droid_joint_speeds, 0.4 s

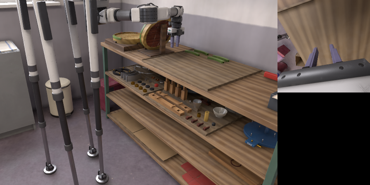R joints 78 96 -92 103 -84 87 -61, 689 -224 949, 0 0 -100, 100 -7 0, 36. Torso joints 671. Base. Camera -483 -1325 1365, 55 71 -44, 79 -61 2

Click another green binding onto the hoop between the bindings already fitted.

[0.00, 0.00, 0.00, 0.01, 0.00, 0.00, 0.01, 0.68, 0.000, 0.191, -0.159, 0.001]
